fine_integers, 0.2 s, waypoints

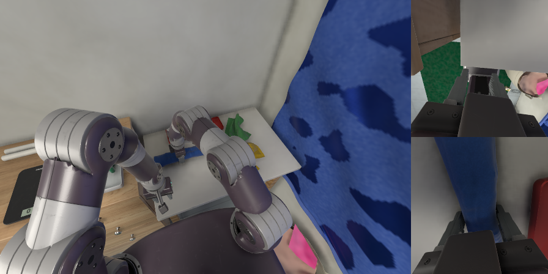R 532 -69 18, 9 -1 -100, 100 -2 9, 63. L 292 52 133, 1 0 -100, -10 -100 0, 42. Base. Head -20 52. Camera 13 -26 829, 58 -21 -79, -34 -94 0
53236,-6859,1767,21941,21459,965,6267,29208,5217,13292,31335,-1505,168,4250,0,0,0,-3497,9079

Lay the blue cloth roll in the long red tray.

53219,-6858,1739,21935,21461,972,5967,29225,5215,13286,31334,-1505,171,4250,4,-3,2,-3493,9078
